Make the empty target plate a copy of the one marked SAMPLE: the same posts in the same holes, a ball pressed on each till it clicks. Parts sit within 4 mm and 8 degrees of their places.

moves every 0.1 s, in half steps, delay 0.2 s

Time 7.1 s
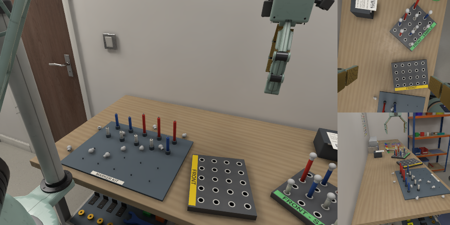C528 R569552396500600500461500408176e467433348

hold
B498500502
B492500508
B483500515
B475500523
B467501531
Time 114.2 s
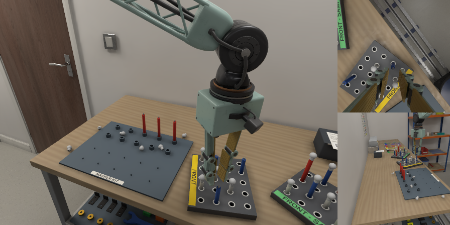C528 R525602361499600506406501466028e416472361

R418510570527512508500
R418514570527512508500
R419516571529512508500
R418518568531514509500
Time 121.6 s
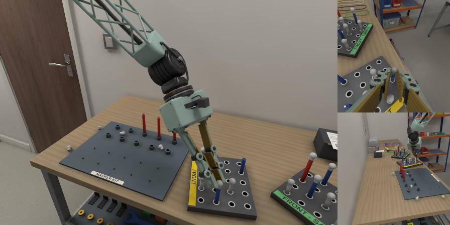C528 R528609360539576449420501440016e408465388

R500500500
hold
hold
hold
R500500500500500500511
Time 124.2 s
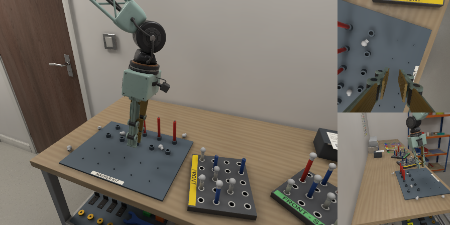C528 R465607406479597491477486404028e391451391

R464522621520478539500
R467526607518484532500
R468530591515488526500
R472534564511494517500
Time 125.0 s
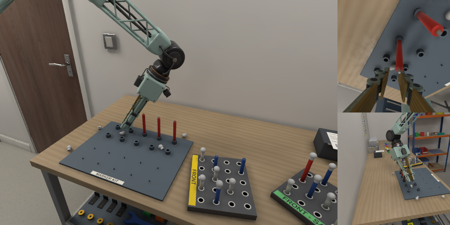C528 R452618445445584497503499400028e410475413

hold
R500500502
hold
R500502500
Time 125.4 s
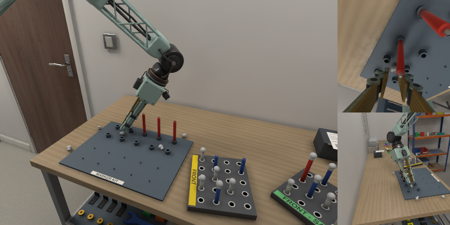C528 R451619444446584498503500400028e410475413

R496508499
R490516500
R485522501
R484522501
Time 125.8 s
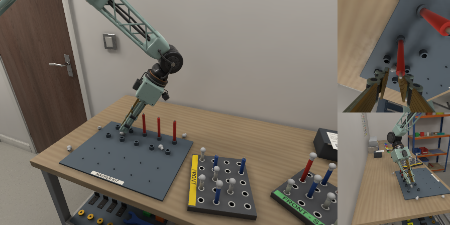C528 R450620444446584499502500400028e410475413

R487518501
R492512500
R496506499
R498504500500500500472
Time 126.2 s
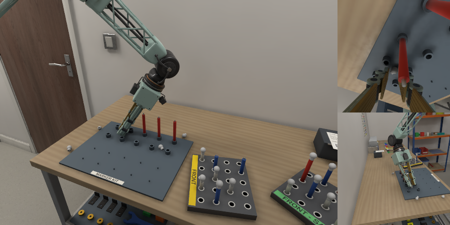C528 R447625445445584498503500400028e411476414

hold
hold
hold
hold
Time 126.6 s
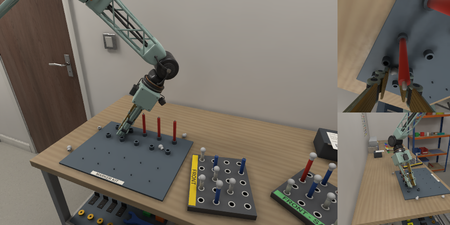C528 R447625444445584498503500400018e411476414

hold
R500496500
R500474498500500498500
R506448493499500496500
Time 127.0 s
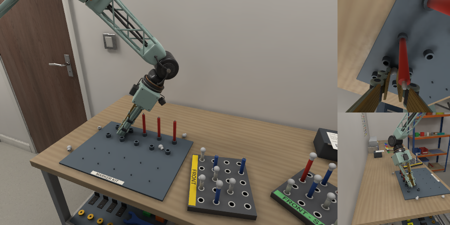C528 R447625444445584498503500400016e411476414

R521432478492502482500
R539432459484502470500
R558442437480502461500
R576460420479502455500
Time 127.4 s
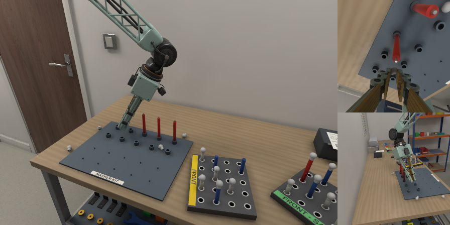C528 R451612440456590495500495400016e401464410

R586474412477502454500
R590480413475502454500
R594486416474502451500
R599486421472500447500
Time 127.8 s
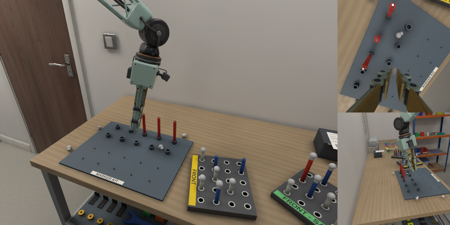C528 R469605421485597483493482402016e392454403

R605484428473500445500
R609484437472502447500
R607486447474502449500
R606486455476502452500
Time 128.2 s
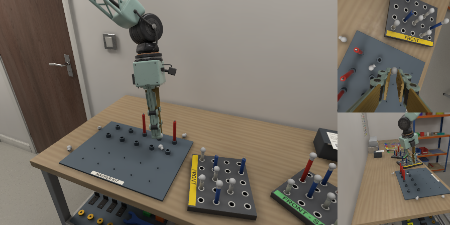C528 R488602407514594468484471406016e389451402

R609488460477500454500
R614492463479500457500
R608500466482500461500
R594508471484500468500
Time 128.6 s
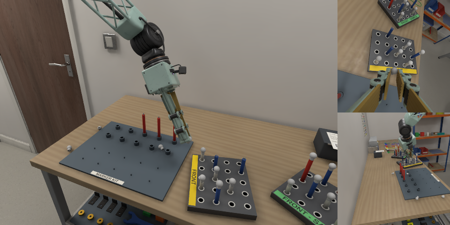C528 R515599396542578453470463412016e395457405

R568520480489498477500
R539528488493498486500
R518526494
R506522499
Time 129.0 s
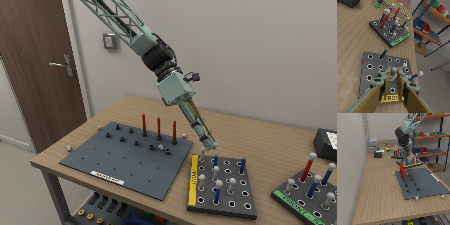C528 R530603391552567447463462415016e404466407

R500514500
hold
R500500500
hold
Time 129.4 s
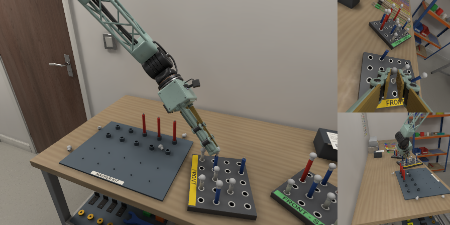C528 R531606391554566447464462415016e406468407

hold
R502504500
R502508500
R502510500
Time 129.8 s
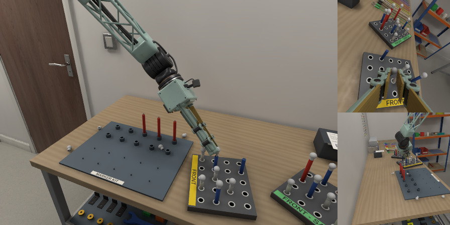C528 R531606391553566447464462415016e406468407

R500508500
R500510500
R500512500
R500512500
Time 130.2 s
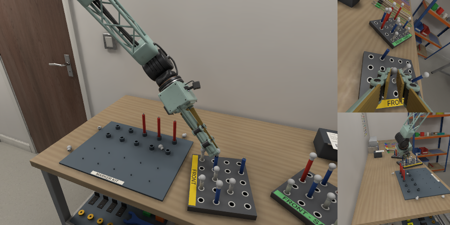C528 R531608391553566447464462415016e407469408

R500512500
R500514500
hold
hold
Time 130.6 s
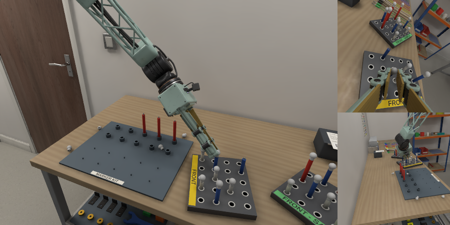C528 R531609391554565447463462415016e407470408

R500512498
hold
R500500500500500500500
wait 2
R502502498
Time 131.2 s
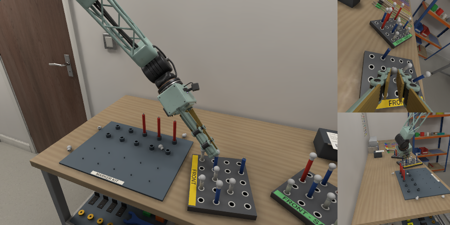C528 R531609391554565447463462415016e407470408

hold
R500502500
R500500500
hold
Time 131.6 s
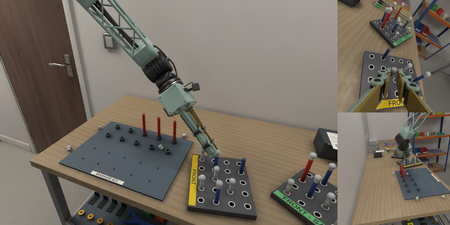C528 R531609391554565447463462415016e407470408

hold
hold
R500500500500500500511
hold
hold
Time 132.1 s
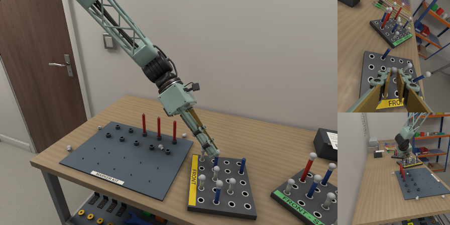C528 R531609391554565447463462415016e407470408

hold
hold
hold
R498494502
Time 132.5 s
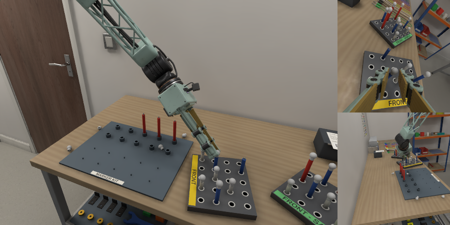C528 R531609391554565447463462415028e407470408

R491480506500500502500
R472470515499496506500
R444470523493490515500
R418478530487482524500
R401490534481476533500
